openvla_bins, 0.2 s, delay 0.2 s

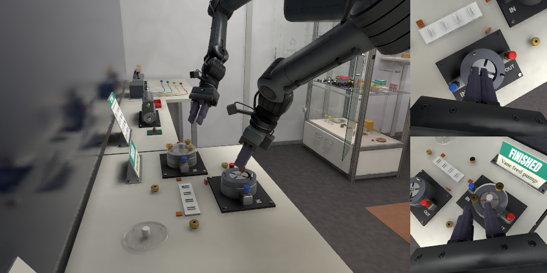R -33 -58 1068, -32 89 -31, -87 -15 47, 23. L 100 73 850, -36 80 48, 46 -29 84, 4. Base. Camera 1299, -1 -95 -33

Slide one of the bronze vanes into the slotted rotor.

128 128 128 128 128 128 63 129 128 129 128 128 128 1 128 128 128
